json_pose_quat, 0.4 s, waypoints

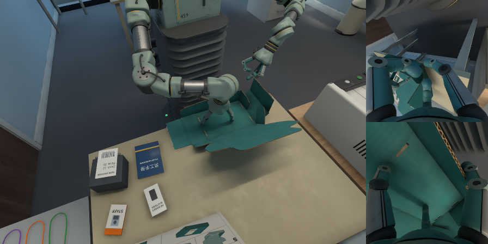R 447 -36 29, -28 7 -96, -28 95 15, 142, tips 0 -80 148, 70 40 147, -72 36 147. L 325 211 58, 9 -57 -82, -23 79 -58, 9, tips 0 0 147, 16 -10 108, -16 -9 108. Base. Camera 906 -321 704, -57 15 -81, 35 93 -7
{"right": {"position": [0.447, -0.036, 0.029], "rotation": [0.133, 0.149, -0.978, -0.054], "gripper": 0.142, "thumb": [0.000, -0.080, 0.148], "index": [0.070, 0.040, 0.147], "middle": [-0.072, 0.036, 0.147]}, "left": {"position": [0.325, 0.211, 0.058], "rotation": [0.010, -0.123, 0.945, -0.303], "gripper": 0.009, "thumb": [0.000, 0.000, 0.147], "index": [0.016, -0.010, 0.108], "middle": [-0.016, -0.009, 0.108]}, "base": [0.000, 0.000, 0.000]}

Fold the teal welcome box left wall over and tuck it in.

{"right": {"position": [0.443, -0.037, 0.016], "rotation": [0.147, 0.147, -0.976, -0.059], "gripper": 0.127, "thumb": [0.000, -0.072, 0.150], "index": [0.062, 0.038, 0.150], "middle": [-0.057, 0.038, 0.151]}, "left": {"position": [0.434, 0.216, 0.054], "rotation": [0.009, -0.026, 0.928, -0.372], "gripper": 0.010, "middle": [-0.017, -0.010, 0.108]}}
